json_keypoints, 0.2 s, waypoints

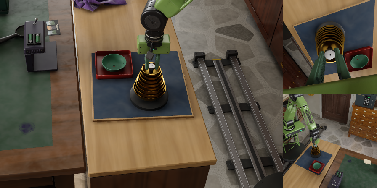R 739 57 166, 0 0 -100, 91 41 0, 24. Camera 399 1276 1332, 20 -67 -72, -94 -34 5
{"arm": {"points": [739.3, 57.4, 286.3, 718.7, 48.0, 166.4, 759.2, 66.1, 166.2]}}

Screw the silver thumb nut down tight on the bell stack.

{"arm": {"points": [739.6, 57.4, 286.4, 718.7, 55.9, 166.5, 759.6, 58.4, 166.3]}}
